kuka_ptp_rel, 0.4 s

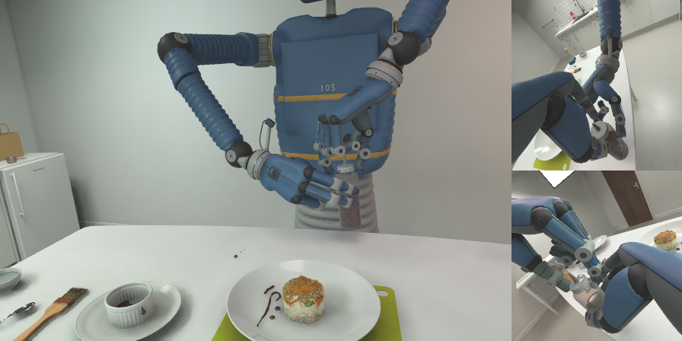R joints 94 23 39 96 -97 30 78, 592 92 137, -37 82 -43, 91 41 1, 49, tips 26 37 197, 42 112 200, 11 113 200, -18 69 90. L joints 134 18 22 115 53 -5 -115, 589 97 209, 0 1 -100, -49 87 1, 34, tips 27 -33 198, 27 -117 200, 11 -70 120, -18 -64 107. Torso joints 463. Camera 1528 186 447, -91 -33 -25, -32 95 -7

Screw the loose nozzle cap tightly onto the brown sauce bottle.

R: PTP_REL {A1 0.08, A2 0.02, A3 0.00, A4 0.06, A5 0.00, A6 -0.02, A7 0.03}
R: GRIP(34.9)
L: PTP_REL {A1 -4.14, A2 6.61, A3 9.43, A4 5.18, A5 -5.38, A6 20.77, A7 15.28}
L: GRIP(34.5)
